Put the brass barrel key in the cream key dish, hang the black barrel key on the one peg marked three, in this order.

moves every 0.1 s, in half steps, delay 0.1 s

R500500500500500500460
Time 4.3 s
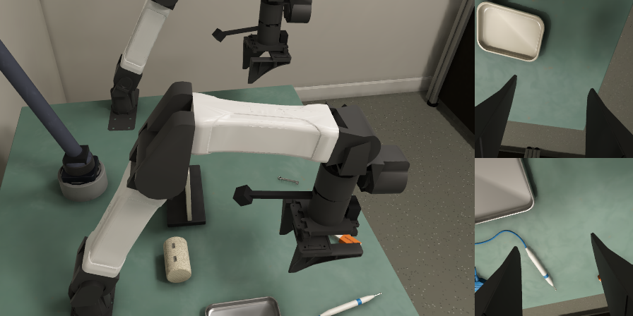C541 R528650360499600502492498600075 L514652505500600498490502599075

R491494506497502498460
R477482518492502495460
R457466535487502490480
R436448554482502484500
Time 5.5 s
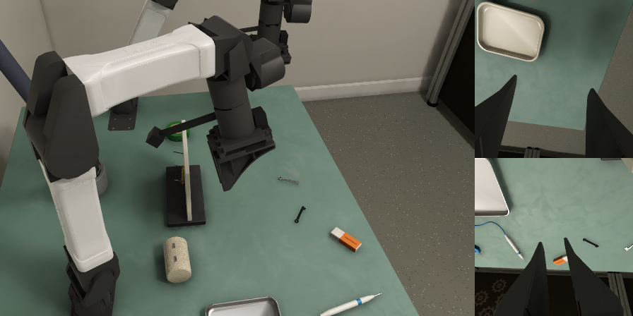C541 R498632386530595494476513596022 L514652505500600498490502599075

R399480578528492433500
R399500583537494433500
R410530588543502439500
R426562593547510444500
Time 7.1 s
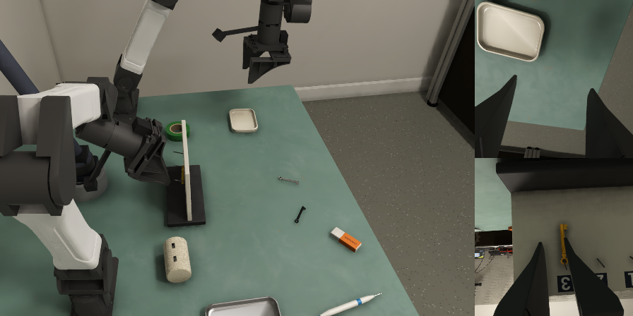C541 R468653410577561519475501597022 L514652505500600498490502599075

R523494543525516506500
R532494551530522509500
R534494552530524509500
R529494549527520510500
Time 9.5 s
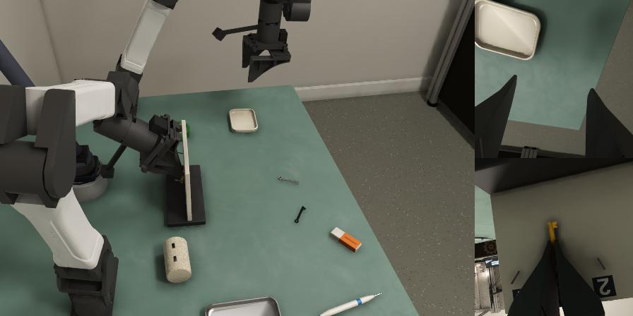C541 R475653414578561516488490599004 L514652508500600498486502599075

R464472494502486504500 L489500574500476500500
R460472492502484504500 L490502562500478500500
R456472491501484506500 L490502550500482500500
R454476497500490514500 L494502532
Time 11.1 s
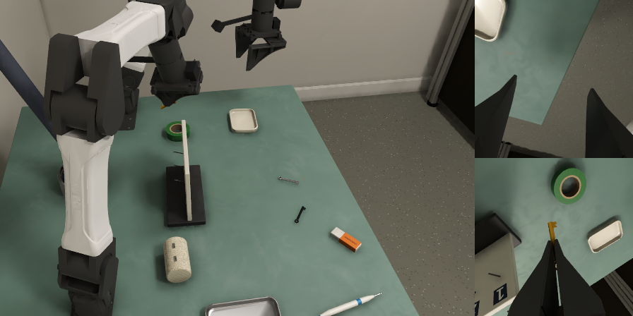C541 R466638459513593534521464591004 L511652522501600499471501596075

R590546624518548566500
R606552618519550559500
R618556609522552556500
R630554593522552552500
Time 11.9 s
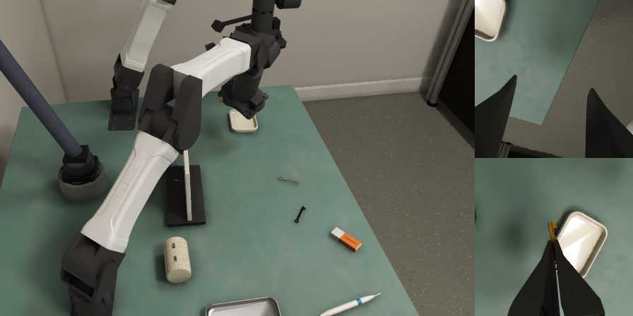C541 R502653487493585552572469562004 L511652522501600499471501596075

R564564511509526527500
R539522510510518518500
R522474514516512508500
R511458516517506503500
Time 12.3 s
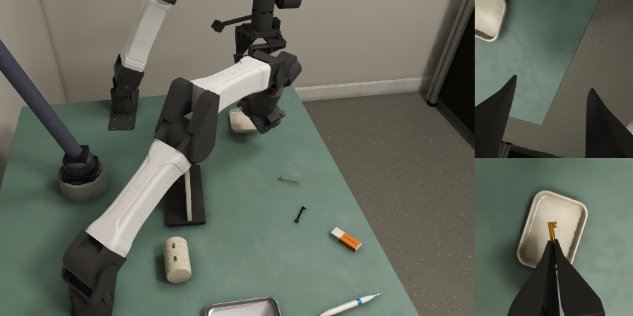C541 R512661486491584553582476552004 L511652522501600499471501596075

hold
R504456512514502500500
hold
hold
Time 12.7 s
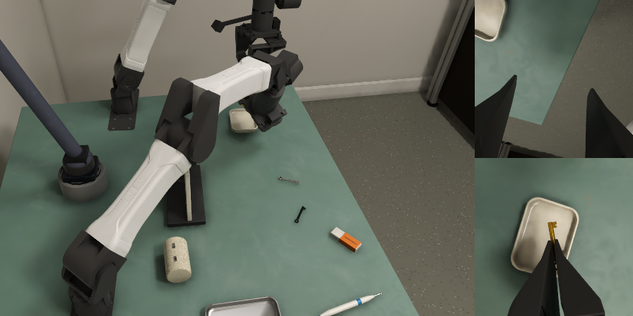C541 R513660488491582556583475550004 L511652522501600499471501596075

R499472513510502495500
R496484518510504492500
R493498519
R493508515507504493500
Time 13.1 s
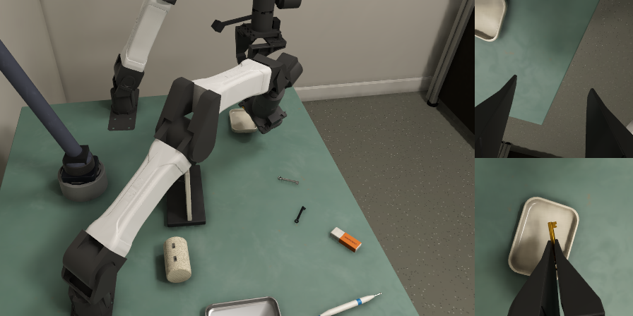C541 R512663488491582556583476550004 L511652522501600499471501596075

R492536509502504497500
R491560504496502500500
R494550501
R499540502
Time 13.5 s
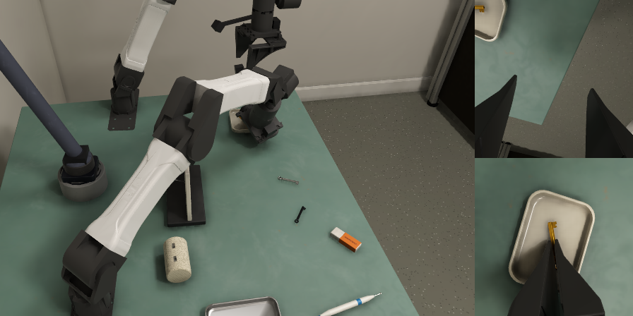C541 R510670488489583555583477550004 L511652522501600499471501596075

hold
hold
R494538491490504501510
hold
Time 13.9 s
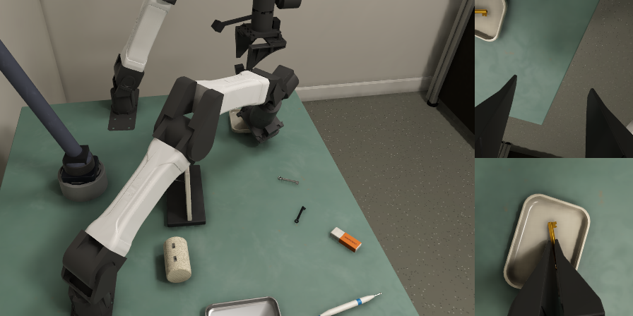C541 R511671489490582557583475550005 L511652522501600499471501596075

hold
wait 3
R504482482493498493500
R518430476498490485500
R527410449497474470500
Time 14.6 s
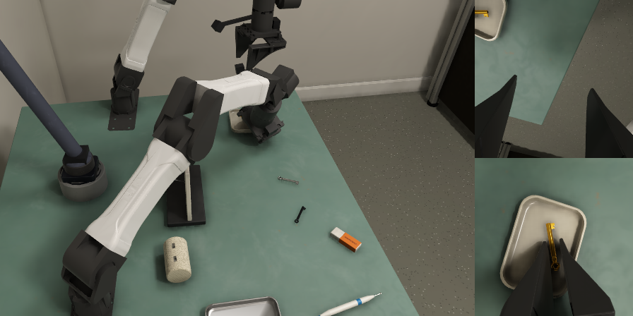C541 R511670490491581558583474550014 L511652522501600499471501596075

R536400423499458457503
R547408395500444443500
R554420369499434433507
R559434357500426425500
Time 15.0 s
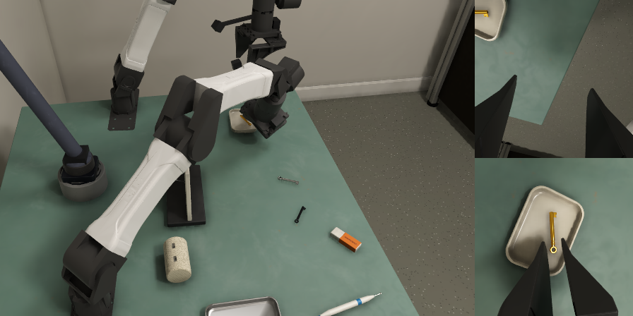C541 R514663484493582556572465560017 L511652522501600499471501596075

R555452352497420418524
R550472352495416417500
R549482354492412415500
R554486357493410413500
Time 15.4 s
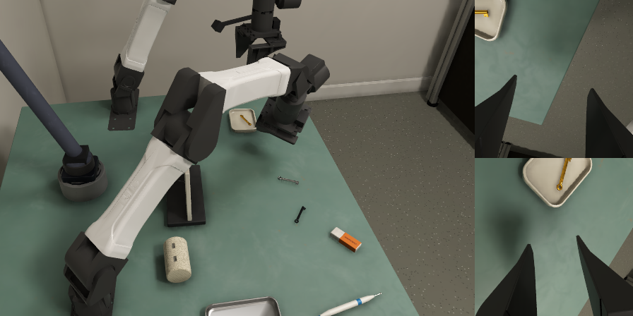C541 R523656464501583555539449577047 L511652522501600499471501596075

R560482358492410410500
R561480357490412411500
R561478357488412410500
R561478357485412411500
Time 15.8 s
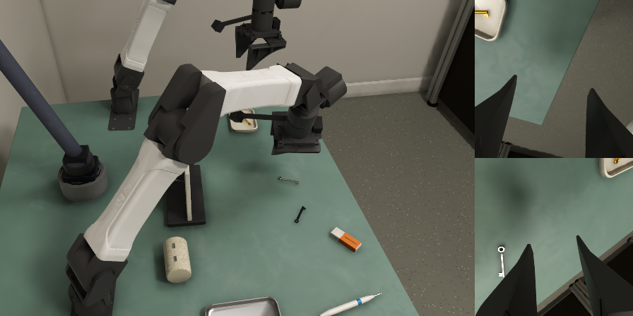C541 R529658443507585553492448585047 L511652522501600499471501596075

R562480359482412411500
R563486358479412413500
R562490359476412414500
R558492369474418420500
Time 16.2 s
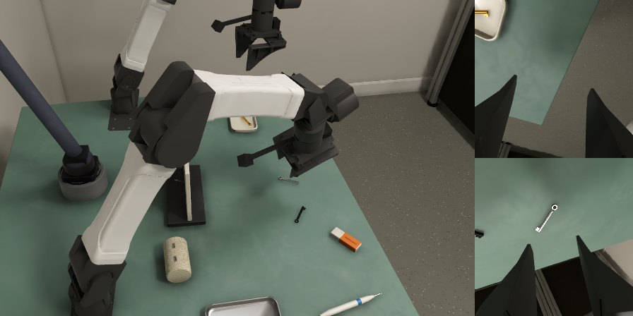C541 R535658423516584552447463576047 L511652522501600499471501596075

R552496384476426426500
R544500407478440437500
R535510430481452448500
R524528451483466466500
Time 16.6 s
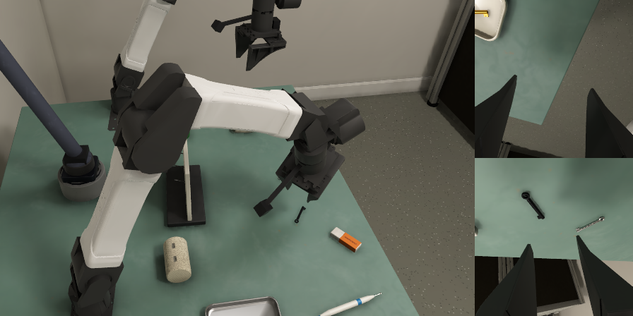C541 R540660406522584550418489556047 L511652522501600499471501596075

R516540467487478483500
R513532480
R514522485
R510518487494496494500
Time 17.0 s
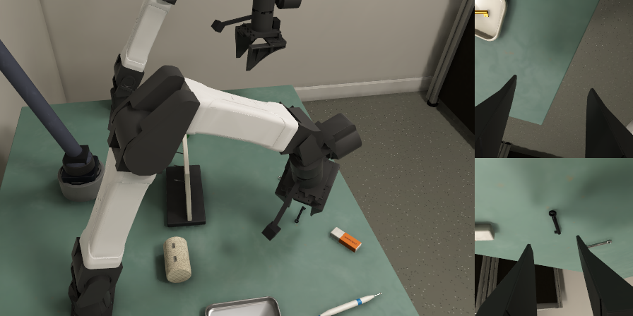C541 R541665401524584548411499545047 L511652522501600499471501596075

hold
hold
R508534517498500496470
R508554543499502497500
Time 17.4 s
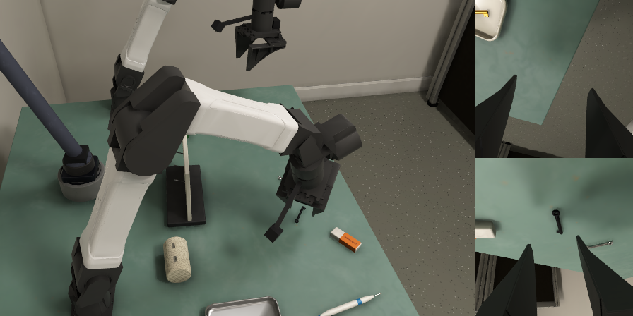C541 R541665400524584548410501544047 L511652522501600499471501596075

R506568546
R499580535499504502500
R490580515497506505500
R489570498496506507500
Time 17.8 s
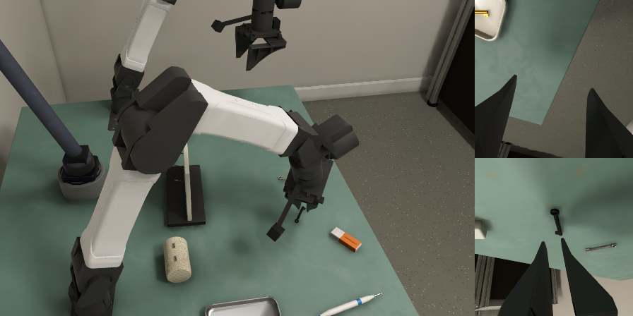C541 R542670406525583550409502542017 L511652522501600499471501596075

R497552493
hold
R500536496
hold
R500534496496504502483
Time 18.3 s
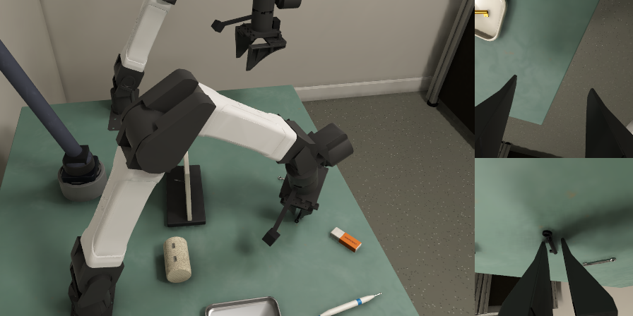C541 R541674406524584549410501543017 L511652522501600499471501596075

R502524497
R507514497497504498500
R502512497
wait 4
R497476508496498495500
R491440522495490490500
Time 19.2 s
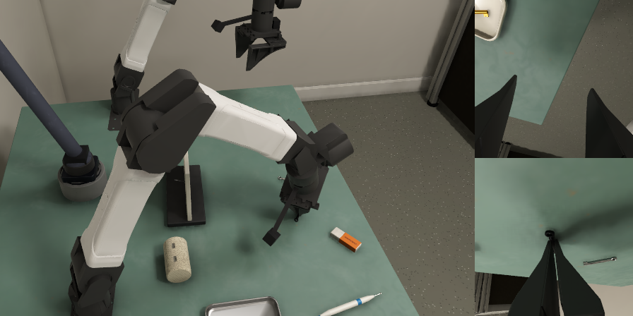C541 R541674407524583550410501543004 L511652522501600499471501596075

R479408546493480484500
R464378569493468477500
R449352586495460466500
R434340591498454458500
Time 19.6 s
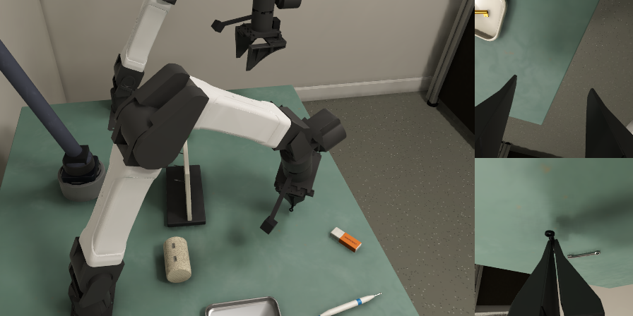C541 R537668413522584549407504535004 L511652522501600499471501596075

R416348585496450457500
R407360574493448458500
R395378559490446459500
R385390544486446458500
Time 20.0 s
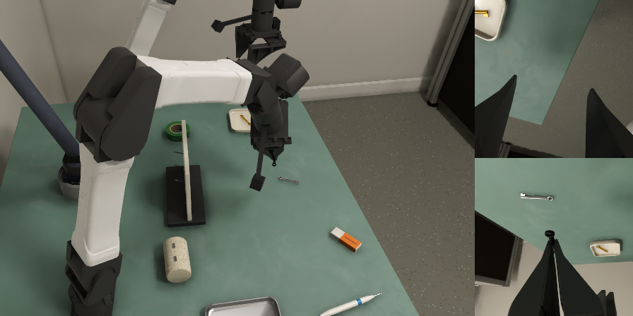C541 R524648428524579556403521512004 L511652522501600499471501596075

R374398527484444457500
R366406511483442456500
R359420487479440454500
R355438464475440454500
